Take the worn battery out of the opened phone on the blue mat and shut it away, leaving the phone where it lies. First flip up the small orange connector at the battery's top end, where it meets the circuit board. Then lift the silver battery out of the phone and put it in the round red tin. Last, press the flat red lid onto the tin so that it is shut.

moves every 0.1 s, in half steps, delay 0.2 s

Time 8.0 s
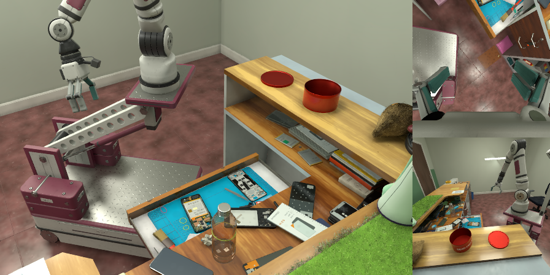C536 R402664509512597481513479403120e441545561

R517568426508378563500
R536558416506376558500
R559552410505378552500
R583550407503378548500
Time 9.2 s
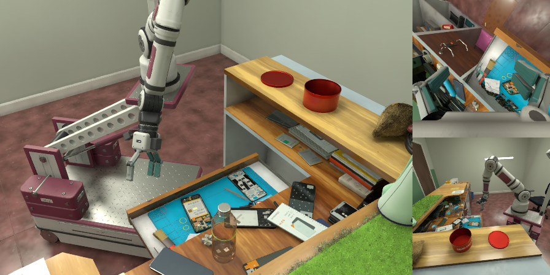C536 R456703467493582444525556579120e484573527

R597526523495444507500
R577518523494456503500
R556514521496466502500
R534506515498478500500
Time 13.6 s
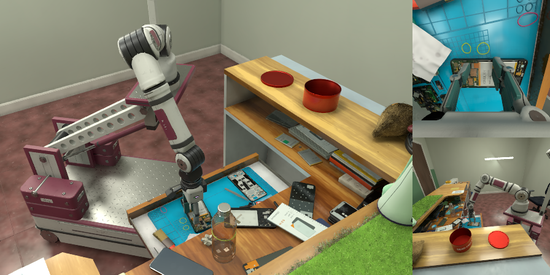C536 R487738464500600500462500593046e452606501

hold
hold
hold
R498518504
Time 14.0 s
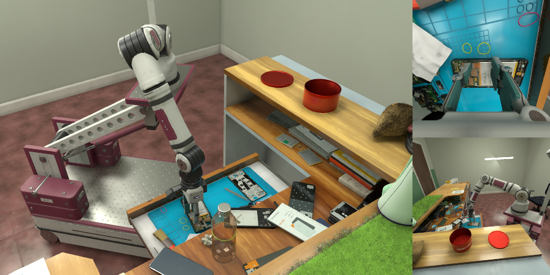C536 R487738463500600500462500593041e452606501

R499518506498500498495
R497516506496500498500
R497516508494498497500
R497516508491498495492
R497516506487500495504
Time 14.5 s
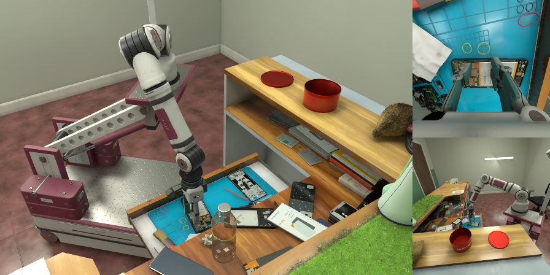C536 R487738464500600499463501593040e453605501

R497516506487500495500
R497516506487500495500
R497516506490500497500
hold
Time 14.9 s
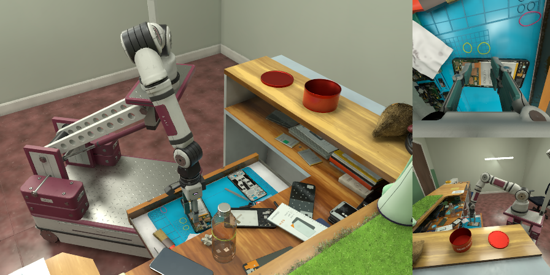C536 R487738464503600491463509592039e456601503

R496518504498500498504
hold
hold
hold
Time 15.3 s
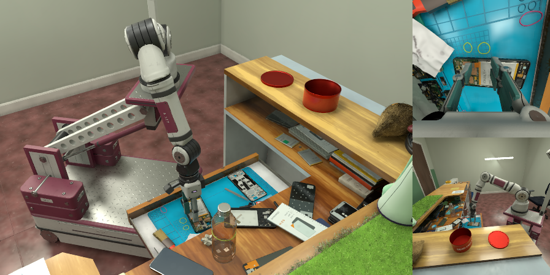C536 R487738464505599488463513592039e457600503

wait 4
R498510500500498502510
R500502498504498502500
R500500500508498503500
R500496502515500505500
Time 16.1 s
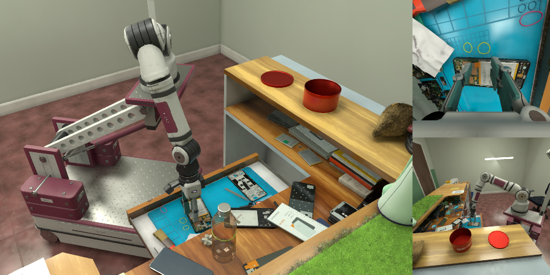C536 R487738464504599489462511592047e455601503

R500494504515500505500
R498492504510500503490
R497490506
R497490506
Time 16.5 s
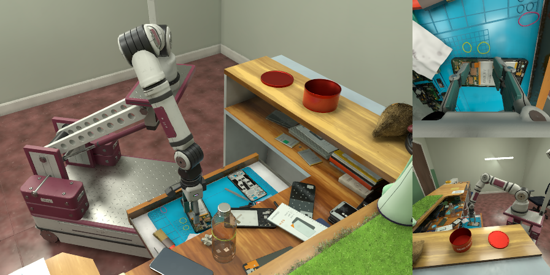C536 R487738464501600499461501592049e451605501

R497490508
R497492508
R497490506
R497490506
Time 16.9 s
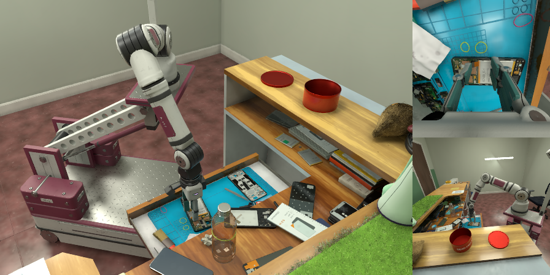C536 R487736465500600500461500592038e451603502

R497492506
R499494506
R498490504
R500486502
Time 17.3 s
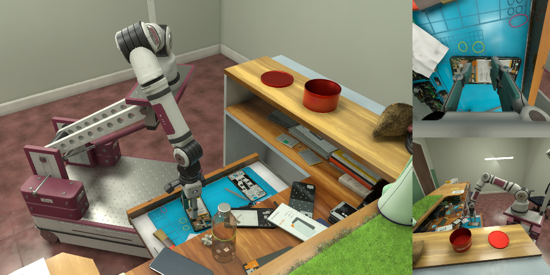C536 R486735466500600500461500592039e451602502

hold
hold
hold
R501500492500502502500
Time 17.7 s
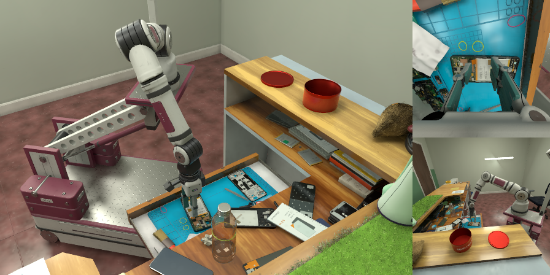C536 R486734467500600500461500592039e450601503

R504504483498504502500
R505510487
R502512496496500498500
R500512500
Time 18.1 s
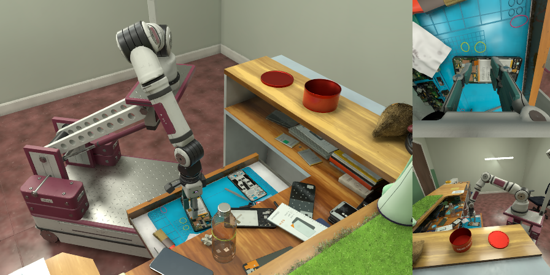C536 R487735464499600500463500593038e452603502

R498510502498500498500
R498508502
R498506502498500500496
R498504504498500500500
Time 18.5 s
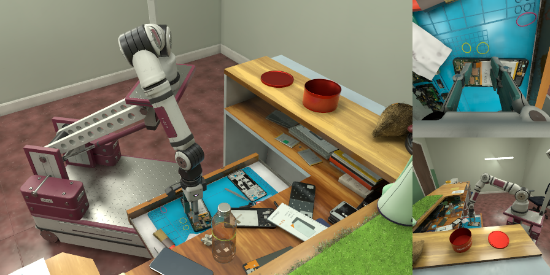C536 R487738464501600498463502593039e453604501

R499502506496500498493
R496502504490500497500
R497502508485500495500
R495502509483500494500
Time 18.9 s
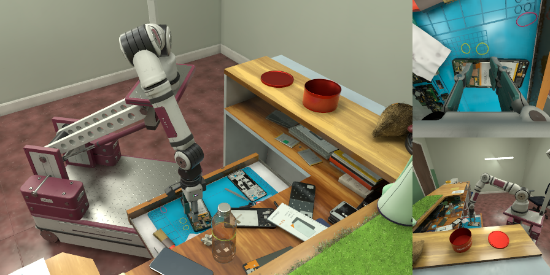C536 R487738464501600496463504593033e454602502

R495502509483500494496
R495504509483500494500
R495502509483500494500
R495504509483500496500
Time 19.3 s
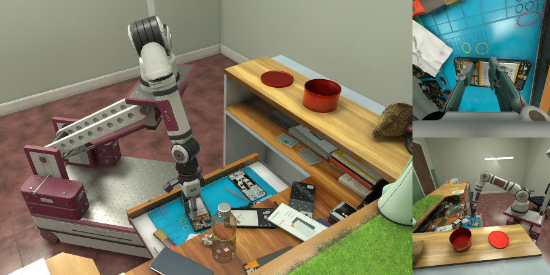C536 R487737466507598483464518591029e464596506

R497500506486500497500e607504530
R498498504498500500500e529498509
R498496504511500505500
R498490502517500508504e366504467
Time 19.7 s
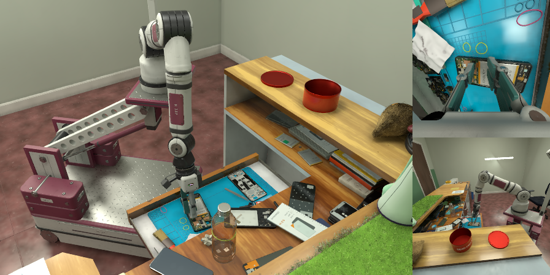C536 R486737467511596474465528589028e479595510

R498482498521500510500e342524465
R497474492527500511500e369534475
R502478500523500506500
R502488504512500501500
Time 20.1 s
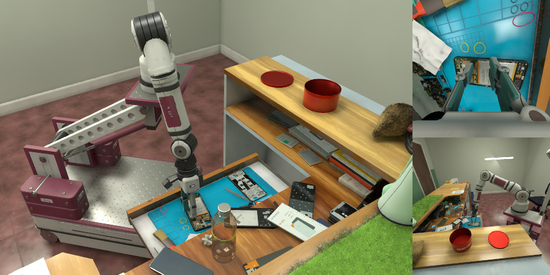C536 R486735466503599487463513592033e451599504

hold
hold
R502496496513500505500
R503498492525502510497
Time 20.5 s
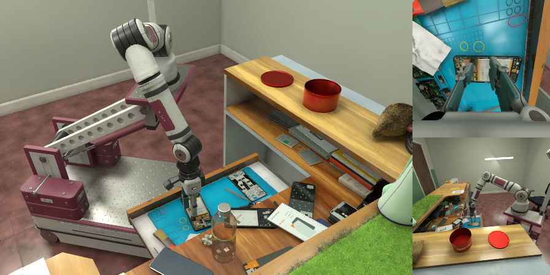C536 R486733466501600496463505593033e448600503

R507504487529502509500
R509510487523500508486
R505512491517500506500
R502512498510500503492
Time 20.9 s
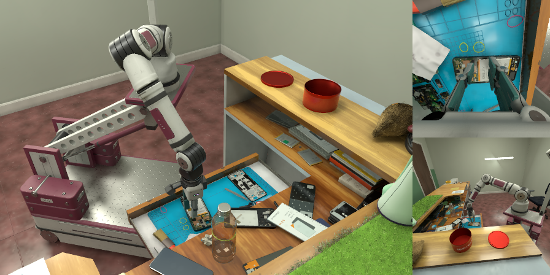C536 R487734464495599512464487593027e447612499

R498512500504500502500
R498510500
R500506500
R500504500
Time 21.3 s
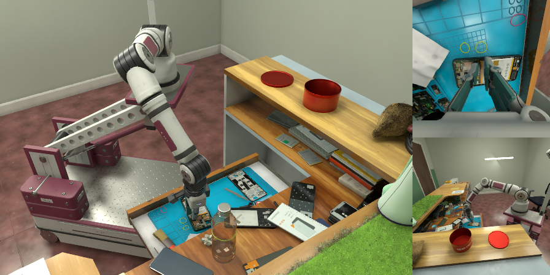C536 R488738463493598519465479591012e449617498

hold
hold
R498502504500500500488
hold
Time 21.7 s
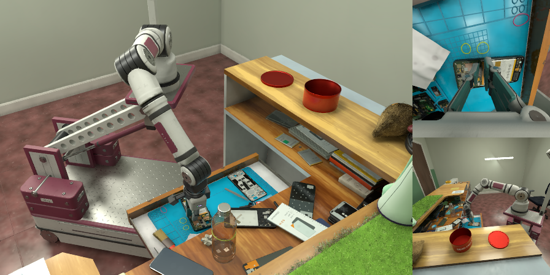C536 R488738462493598519465480591011e449618498

hold
hold
R500500500506500501500
R502498498517500506500
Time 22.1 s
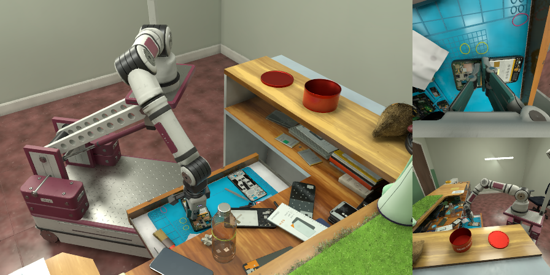C536 R488739463492598519465479591001e449618498

R502494496525500510500
R502492496527498509500
R502488498525498510500
R502488500519500506500
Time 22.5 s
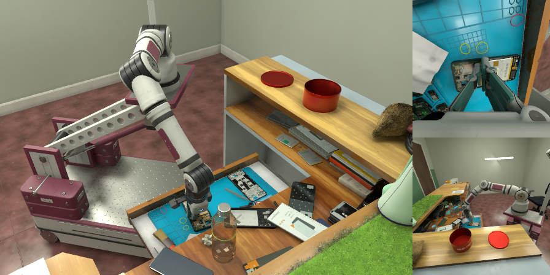C536 R488738462487594533467465587000e454628496

R500486500502500502500
R498482502483500496500
R496482504479500492500
R496488504
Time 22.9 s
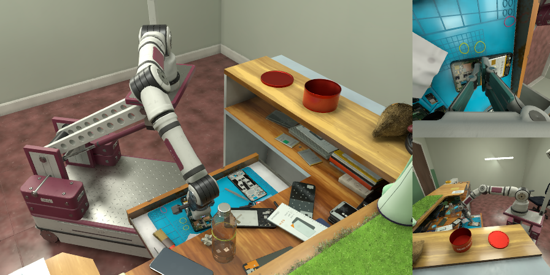C536 R488736462484590540467457584000e456628496

hold
hold
hold
R499482506487500495500
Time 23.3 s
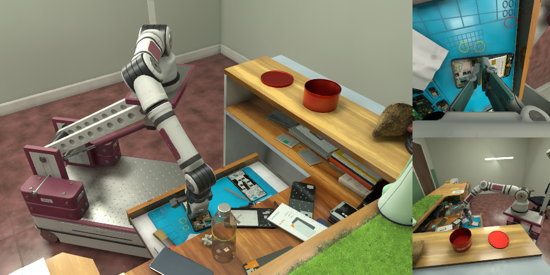C536 R488735462487593533466464587000e453624497

R497470510475502492500
R493460513469502489500e456412520
R493464515467500487500e462412526
R492466517464500485500
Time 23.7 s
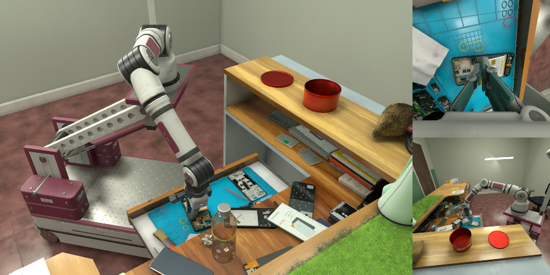C536 R488731463491597522465476591000e448611499

R492468517465500487500
R492472519465500487500
R494476519467500487500
R493482515475500490500
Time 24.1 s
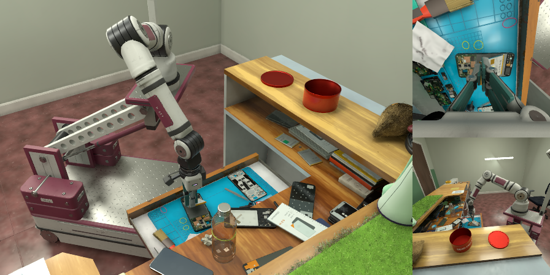C536 R486725466501600495464505593000e447592507

R497488510483500494500e561466524
R497494510488500497500e589474527
R497494512490500497500e626480536
R497492512488500497500e647492544
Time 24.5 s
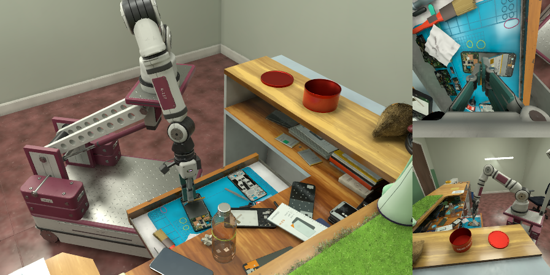C536 R485722470508597479465523591000e462582513

R495488513485500493500e656508551
R493484509475502492500e635522549
R491482513469502491500e604530540
R492480519465500489500
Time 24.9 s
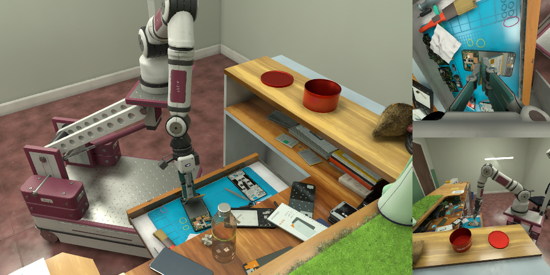C536 R485721472513594470466533588000e492583523

R498470520467498489500
R514444517475498492500
R531418513487498495500
R543404510496498498500
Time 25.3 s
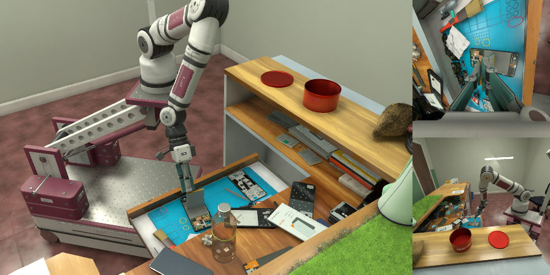C536 R484716477520583449470555578000e505585531

R547400509498498498500
R547400509498498498500
R549396509498496498500
R549396507498496498500
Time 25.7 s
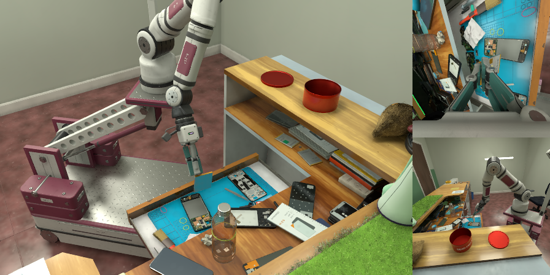C536 R492699478522581446469559575000e502571543

R549396507498496498500
R547398507498496498500
R547398509498496498500
R549400511498496498500
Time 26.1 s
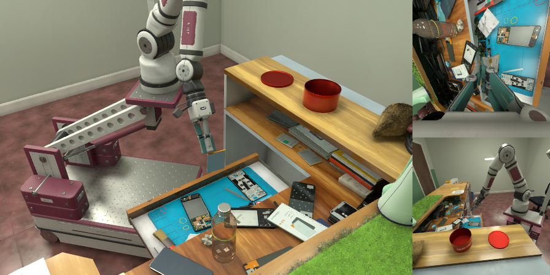C536 R503677480524580445468560573000e489553560

R552402513498496498500
R556406517498496498500
R561408524498496498500
R565418532498496498500
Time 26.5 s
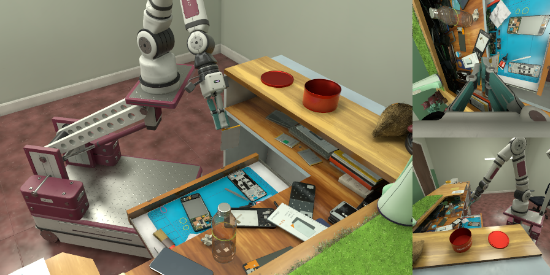C536 R515653483526578444466562571000e468542573

R572424539498494498500
R577434547500494498500
R580440552500494498500
R580452556498494498500
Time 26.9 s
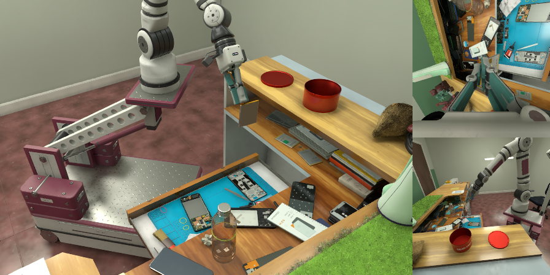C536 R530635490529577443464564568000e463540580

R582458562498492498500
R585468566500492500500
R585476568500494500500
R581484570500494498500
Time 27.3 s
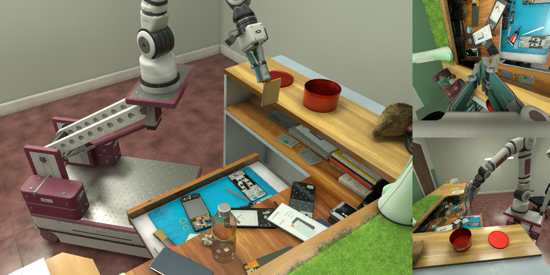C536 R548626503532577444461564566000e465540583

R579490573500494498500
R582492574500492500500
R581490572500492500500
R579490573500494498500
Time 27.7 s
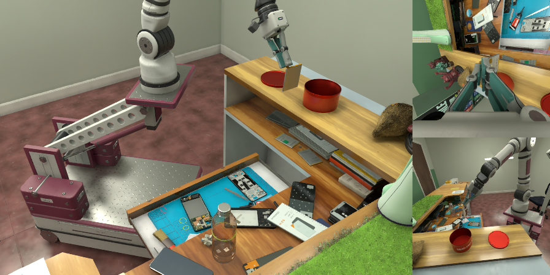C536 R567623519534576445459564564000e472542583

R575492567500494500500
R562494554500494500500
R542494540
R520494522
